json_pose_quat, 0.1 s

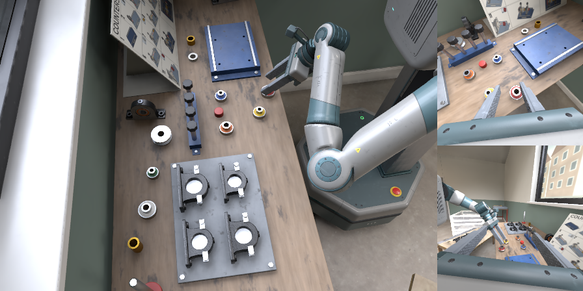R 458 -301 253, 26 96 -7, 96 -27 -10, 128. L 488 -22 71, 52 -24 -82, -44 -90 -1, 54. Camera 727 674 937, -5 -50 -86, -99 17 -4
{"right": {"position": [0.458, -0.301, 0.253], "rotation": [0.442, -0.602, -0.414, -0.519], "gripper": 0.128}, "left": {"position": [0.488, -0.022, 0.071], "rotation": [0.063, 0.929, -0.215, 0.293], "gripper": 0.054}}

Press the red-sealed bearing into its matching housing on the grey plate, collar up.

{"right": {"rotation": [0.442, -0.602, -0.415, -0.519]}, "left": {"position": [0.475, -0.034, 0.057], "rotation": [0.068, 0.929, -0.223, 0.288]}}
